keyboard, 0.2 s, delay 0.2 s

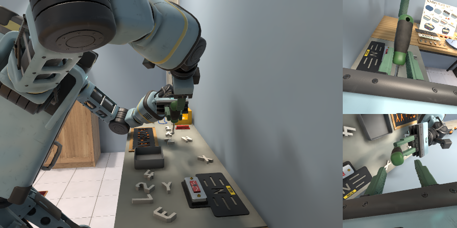R 21 127 793, -5 67 74, -7 -74 67, 60. L 7 206 878, 7 17 -98, -100 1 -7, 26. Base. Camera 381, 0 22 98, 100 1 0

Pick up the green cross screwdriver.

R> a6 f16 w12 x3 L> x26
